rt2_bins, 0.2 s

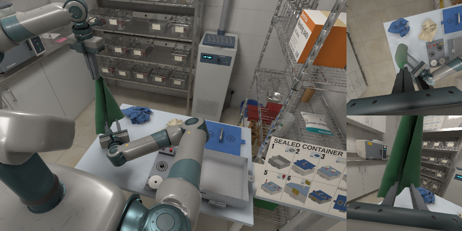R 567 207 187, 80 57 -17, 58 -81 0, 40. L 564 223 467, 0 0 -100, -7 -100 0, 3. Base. Camera -52 -285 912, 71 19 -68, 27 -96 2

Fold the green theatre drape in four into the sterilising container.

0 129 130 133 128 128 129 176 128 128 128 128 128 128 249 128 128 128
